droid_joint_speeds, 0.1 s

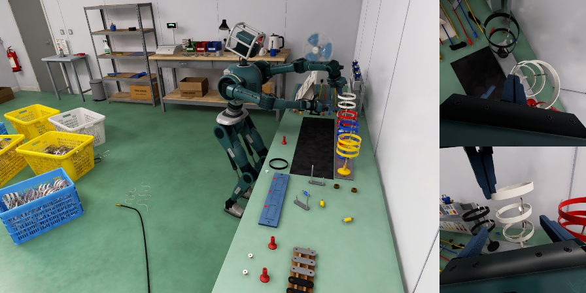R joints 87 17 -106 87 -21 -34 114, 626 92 205, 78 62 -8, 63 -78 0, 110. L joints 103 2 -91 38 69 -104 96, 644 149 275, 21 44 -87, 91 -42 0, 1. Torso joints 362. Base. Camera 1043 -1742 887, -52 71 -47, 83 56 -6

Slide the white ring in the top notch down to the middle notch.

[0.04, -0.46, 0.05, -0.83, 0.04, 0.40, 0.11, 0.00, 0.04, 0.01, 0.00, -0.08, 0.00, 0.00, -0.09, 1.00, -0.045, 0.000, 0.000, 0.00]
